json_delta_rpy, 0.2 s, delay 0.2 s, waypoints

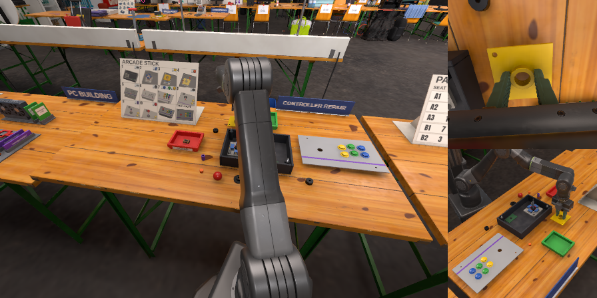R 646 332 56, 0 0 -100, 96 28 0, 33. Base. Camera -93 39 569, 67 33 -67, 45 -90 0

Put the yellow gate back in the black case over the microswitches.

{"arm": {"position": {"x": -38.8, "y": -18.7, "z": 69.0}, "grip": 0.21}, "base": {"forward": 0.1, "left": -0.2, "turn_left": 0.0}}
